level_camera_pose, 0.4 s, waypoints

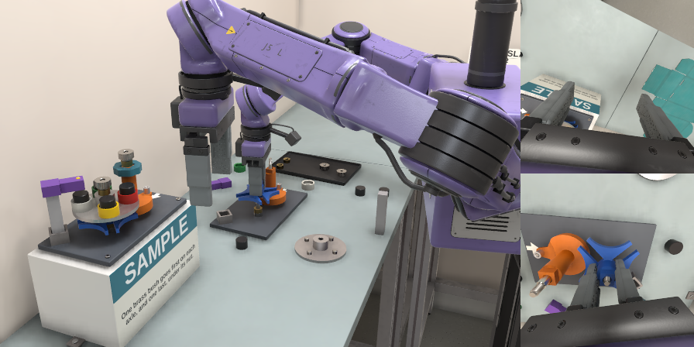R -15 568 1204, 0 100 0, -19 0 -98, 26. L -71 329 722, 0 100 0, -20 0 -98, 94. Base. Camera 653, -1 41 91, 100 1 0
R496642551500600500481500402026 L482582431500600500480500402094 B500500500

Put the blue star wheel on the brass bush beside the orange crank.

R496645551500600500481500402016
